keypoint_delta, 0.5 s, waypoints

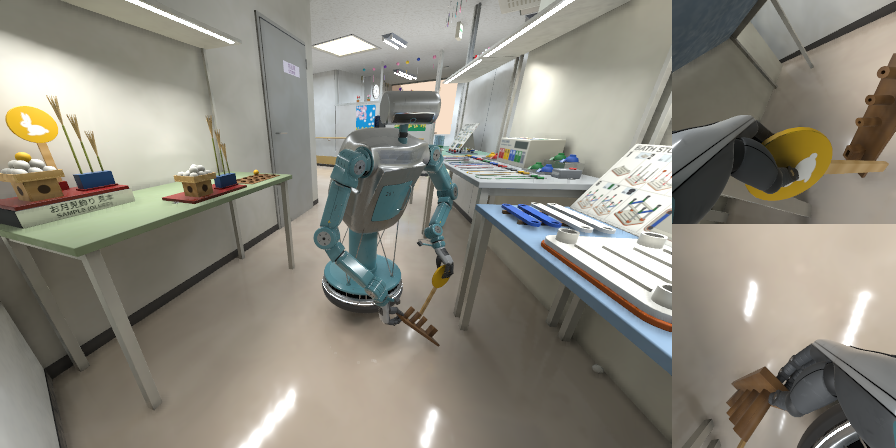R 271 773 847, 81 45 37, -41 89 -20, 7, tips 16 36 124, 22 58 124, 4 59 125. L 523 690 1039, -1 100 -6, -44 5 90, 3, tips 16 -37 124, 21 -55 125, 5 -55 125. Base. Camera 1036, -1 37 93, 100 1 0

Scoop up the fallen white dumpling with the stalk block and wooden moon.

R500488500497506499503493502t501531484i498486494m500489495 L500500500502499496498500504t503477491i499516493m500507497 B500500500
